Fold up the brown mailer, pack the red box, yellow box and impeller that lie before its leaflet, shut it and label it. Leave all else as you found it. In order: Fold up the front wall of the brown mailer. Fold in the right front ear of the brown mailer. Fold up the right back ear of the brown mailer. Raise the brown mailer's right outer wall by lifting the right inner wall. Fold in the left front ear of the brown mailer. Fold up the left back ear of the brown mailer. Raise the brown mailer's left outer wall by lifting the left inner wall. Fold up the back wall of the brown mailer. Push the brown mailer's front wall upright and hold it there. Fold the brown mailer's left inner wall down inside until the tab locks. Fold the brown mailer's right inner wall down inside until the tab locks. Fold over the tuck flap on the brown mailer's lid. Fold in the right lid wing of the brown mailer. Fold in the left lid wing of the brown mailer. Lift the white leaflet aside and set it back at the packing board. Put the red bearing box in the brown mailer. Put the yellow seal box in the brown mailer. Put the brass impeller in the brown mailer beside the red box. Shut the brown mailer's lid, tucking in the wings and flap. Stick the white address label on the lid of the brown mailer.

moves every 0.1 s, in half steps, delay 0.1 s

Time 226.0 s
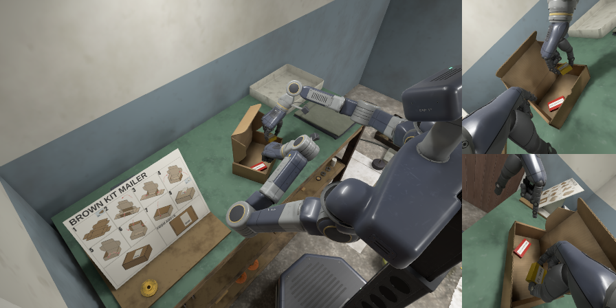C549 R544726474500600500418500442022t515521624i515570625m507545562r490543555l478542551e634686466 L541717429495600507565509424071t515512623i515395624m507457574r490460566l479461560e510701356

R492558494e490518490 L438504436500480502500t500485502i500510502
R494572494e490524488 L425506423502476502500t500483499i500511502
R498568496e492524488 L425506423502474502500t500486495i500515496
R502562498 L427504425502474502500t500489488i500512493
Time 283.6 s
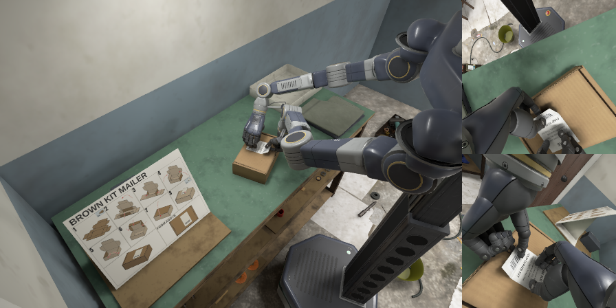C549 R527733472500600500459500409030t515524624i520569625m504569625r488570621l473572609e607657489 L540732464436568537434427520000t516459624i516447625m507455566r490459559l478460553e549651383

hold
Ri501501501
R506510496t501500501
Ri502501501 Lt500498499
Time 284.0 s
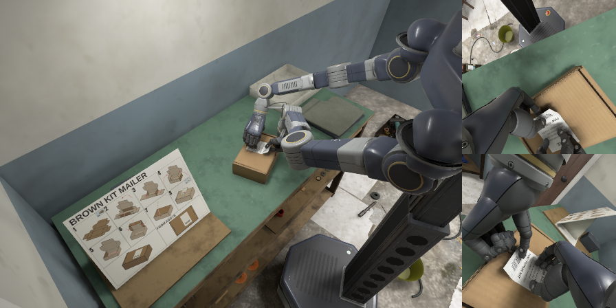C549 R527733472499600500459500409029t514524624i520568625m504569625r488570621l473572609e607657489 L540732464436568537434427520000t516459624i516447625m507455566r490459559l478460553e549651383

Lt500499500i500501500
L502496498t500501500i500499500
Ri501502501 L502494498t500502500i500498500
Rt502500500 L500492498t500504500i499496500
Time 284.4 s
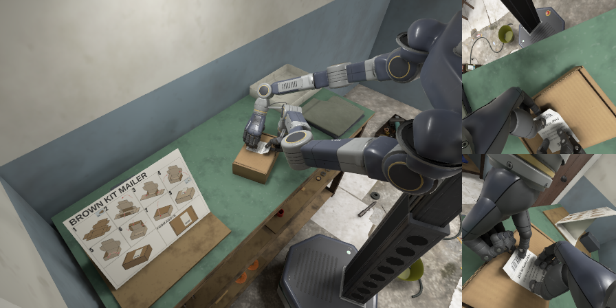C549 R527733472500600500459500409029t514524625i521568625m504569625r488570621l473572609e607657489 L540732464436568537434427520000t516460624i516446625m507455566r490459559l478460553e549651383

L500486500t500504500
L498482500
Ri500503501 L498480502i500500499
L500480502
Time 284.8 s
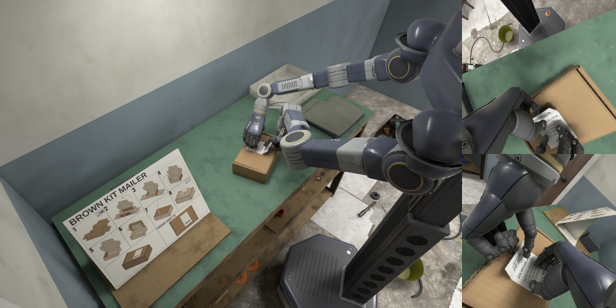C549 R527733472500600500459500409030t515524625i522568625m504569625r488570621l473572609e607657489 L539730464436568537434427520001t515464624i515440626m507455566r490459559l478460553e548650383

L504470500
L512460496t500505500i500501498m500500501r500500501l500500501
Ri500504501 L524462491t500506500i500504497m500502504r500501503l500500503
Rt501500499i499504501 L543472486t500505501m500501505r500501505
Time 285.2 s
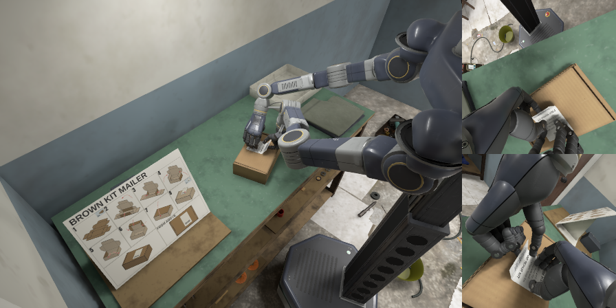C549 R528733472500600499459499409030t516524625i522568625m504569625r488570621l473572609e607657490 L538725464436567536435427520009t515466624i515428627m507456567r490459560l478460554e546648382

L565494478i501512496m500500505r500501505l500500503e494502492
Rt498500500 L575516469t500502501i501507498m500499504r500501503
Rt498500500 L587528465t500501500r500500502l500500502
Ri499503500 L583526467i500503499
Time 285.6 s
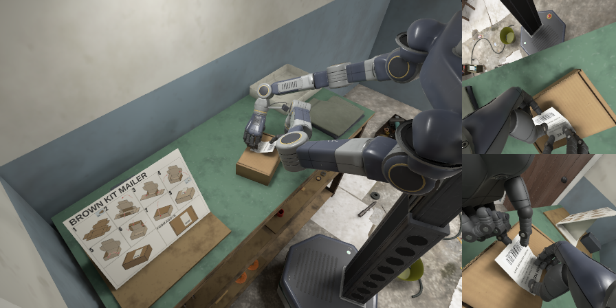C549 R528733472500600499459499409030t517524624i522569626m504569625r488570621l473572609e607657489 L550726459435567537435427520008t515470625i516438624m507456572r490460565l478460557e546651379

Rt498500500 L557516478i500501500m500500501
L520506489i499498501
Ll501501501
Li499497501
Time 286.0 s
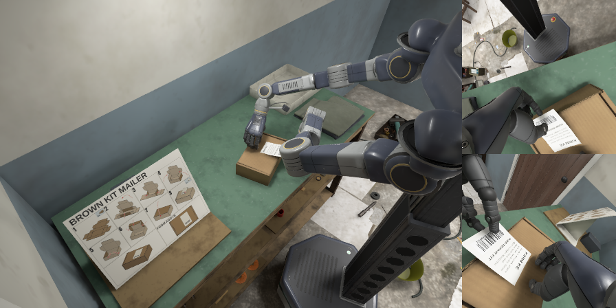C549 R528734472500600500459500409030t516525624i521570625m504570625r488570621l473572609e607657489 L560729456436567537435427520008t515471624i516439624m507456574r490460566l478460558e547653379

Rt499502500i500499500
Rt500507499i500496499m500499500 Li499497501
Rt500511498i500494499m500498500
L498500500
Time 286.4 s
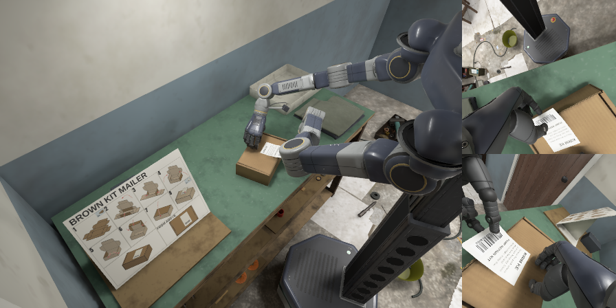C549 R528734472500600500459500409029t516525624i521568625m504570625r488570621l473572609e607657489 L559729456436568537434427520009t515471624i515436625m507456574r490460566l479461559e547653379

Rm500497500
Rt499500500i500500501
Rt499490502i500506501m500502501
Ri500507501
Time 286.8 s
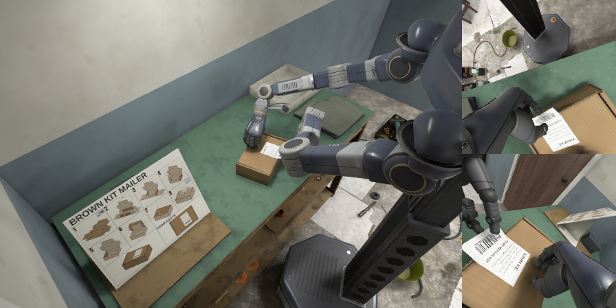C549 R528734471500600500459499409017t515534622i521564624m504567624r488570621l473572609e607657489 L559729456436568537434427520010t515471624i515435625m507456574r490460566l479461559e547653379

Rt500491502i500508502m500503502
Rt500491502i500507502
R504498500t500482502i500515501m499511502r500507500l500508500
R506484500t500472500i500526499m499516501r500514501l500516500
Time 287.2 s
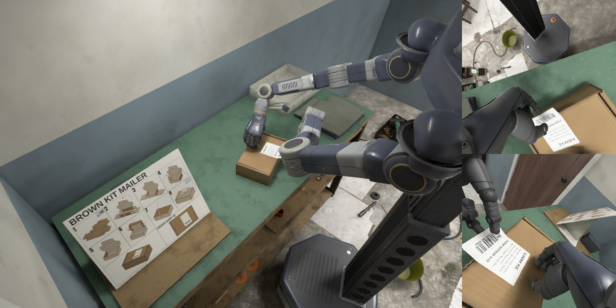C549 R528733472500600500459500409028t515526624i521569626m504569625r488570621l473572609e607657490 L559729456436568537434427520010t515471624i515435625m507456574r490460566l479461559e547653379

R506474498t500471498i500534496m500526500r500522500l500519499
R508478496t500476498i500524498m500527498r500522501l500519496
R510488494t500484498i500515499m501522499r500523499l500515494
R510496494t500491499i500504500l500511495e504494504
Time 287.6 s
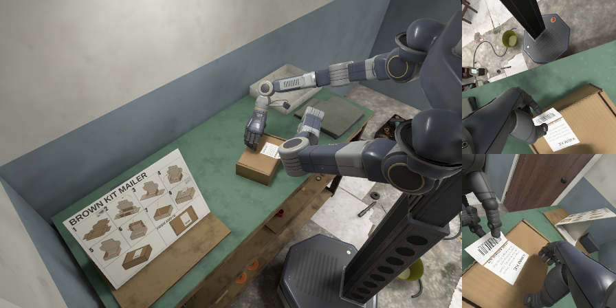C549 R529730472500600500459500409093t515494624i521605624m504599625r488595622l473595607e610656491 L559729456436568537434427520010t515471624i515435625m507456574r490460566l479461559e547653379

R510498494
R510498496m500501500 Li500501500
R510500494r500501500l500502499
R508500494
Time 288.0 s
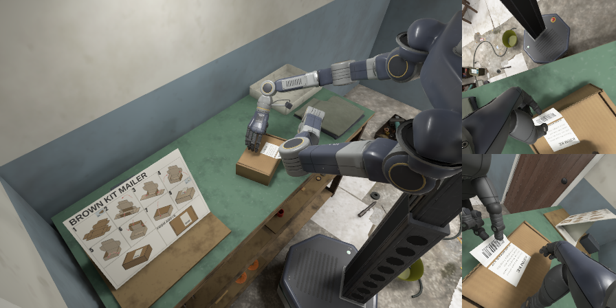C549 R531730472500600500459500409096t515487623i521606624m504607625r488606621l472603603e612656492 L559729456436568537434427520010t515471624i515435625m507456574r490460566l479461559e547653379

R508498494
R510498494
R510498494
R510498494
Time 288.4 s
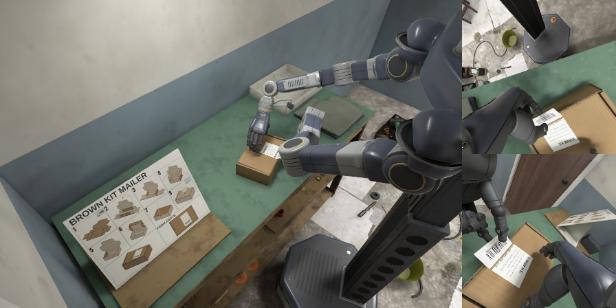C549 R533730471500600500459500409096t515487623i521606624m504607625r488607621l472604602e614657492 L559729456436568537434427520010t515471624i515436626m507456574r490460566l479461559e547653379

R510498494
R510498494
R508498494
R508500496
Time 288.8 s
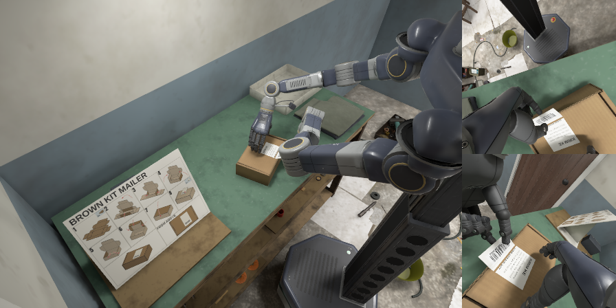C549 R535730470500600500459500409096t515487623i521606624m504607625r488607621l472604602e616657492 L559729456436568537434427520010t515471624i515436626m507456574r490460566l479461559e547653379

R510500496
R510498494
R510498494
R510498494
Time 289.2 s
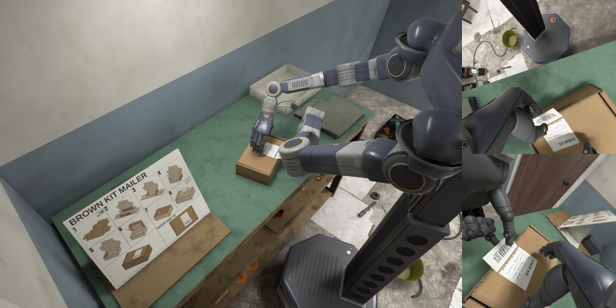C549 R537730470500600500459500409096t515487623i521606624m504607625r488607621l472604602e618658493 L559729456436568537434427520010t515471624i515436626m507456574r490460566l479461559e547653379

R508498494
R508500494
R506504496
R504508498
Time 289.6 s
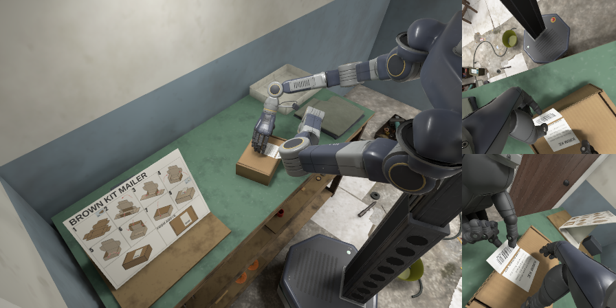C549 R538730469500600500459500409096t515487623i521606624m504607625r488607621l472604602e619658492 L559729456436568537434427520010t515471624i515436626m507456574r490460566l479461559e547653379

R504512498
R502512498
R502512498
R502510498
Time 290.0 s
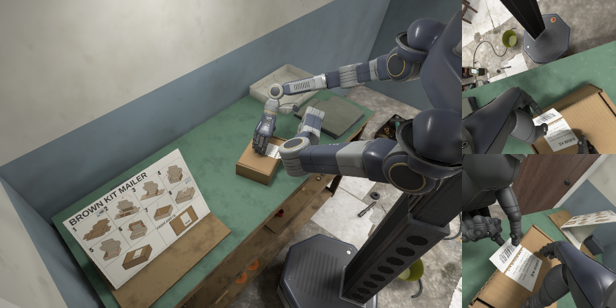C549 R539733469500600500459500409096t515487623i521606624m504607625r488607621l472604602e619659491 L559729456436568537434427520010t515471624i515436626m507456574r490460566l479461559e547653379

R502510498
R502512498
R502512498 L500500498t500499500i500501500
Ri500500501 L496504500
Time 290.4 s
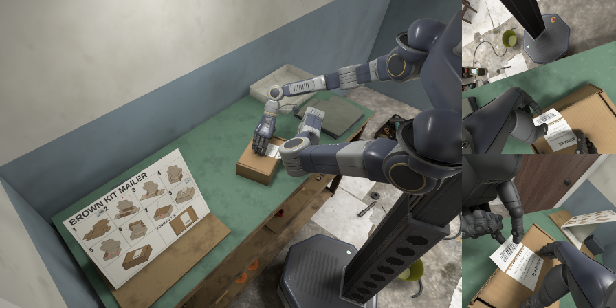C549 R539734469499600499459499409096t515487623i521606624m505607624r488607621l472604602e619660491 L559729456436568537434427520010t515471624i515436626m507456574r490460566l479461559e547653379

Rm499499501 L492506502
L492506502
R502510498 L494504500t500495500i501505500
Rm499499502e492494504 L498502498
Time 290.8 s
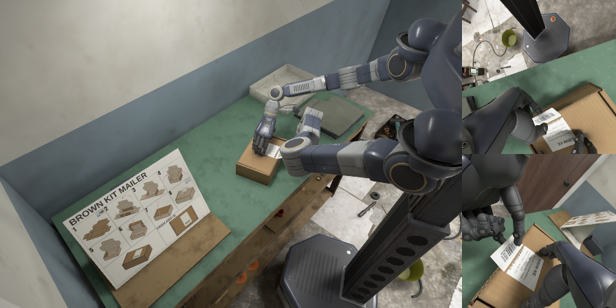C549 R539734469499600499459498409096t515487623i521604625m505606624r488607621l472604602e619660491 L558731457436568537434427520008t515470624i515437626m507456574r490460566l479461559e548653379

Rt500501501 L498502498i501506500
L498502498t500496500i501506500
L498502498t499496500i500505500
Rt499501500 L498502498t499496500i500506500
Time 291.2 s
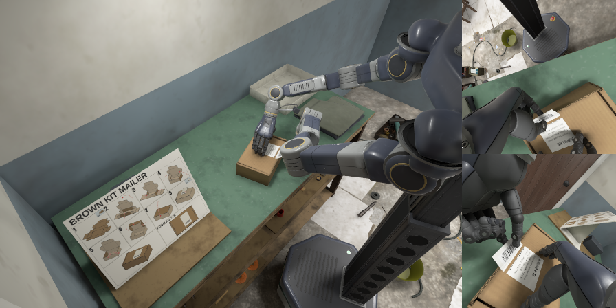C549 R539734469498600498459498409096t515487623i521604625m504606625r488607621l472604602e619660491 L557731457436568537434427520000t515464624i516444626m507456574r490460566l479461559e548654379

Rm498500501 Lt500495500
L500500498t500495500i500504499
Lt500499499
Lt501495498i501507498m500500498r500500499l500500499
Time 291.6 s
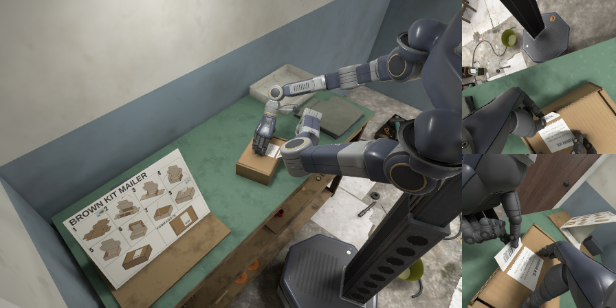C549 R539734469498600498459498409096t515488623i521604625m504606625r488607621l472604602e619660491 L557732457436568537434427520000t515460625i516447626m507456574r490460566l479461559e548654379

Lm500500497r500500497l500500497
Lt501494498i501507498
Lm500500497r500500497
Lm500500497r500500497l501499498
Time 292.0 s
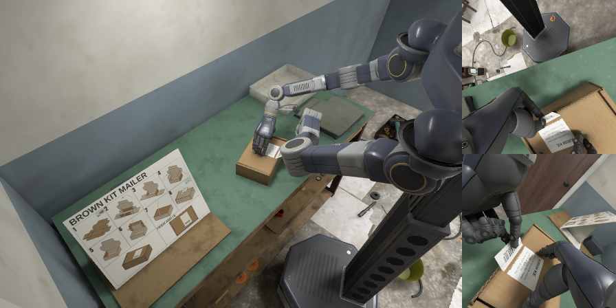C549 R539734469498600498459498409096t515488623i521604625m504606625r488607621l472604602e619660491 L557732457436568537434427520000t515460624i517449626m507456571r490460563l479461556e548654379

Lm500500497
L500496498
Rt501500500 L498492498m500500498r500499498l500500498
Rm499501502 L498488498
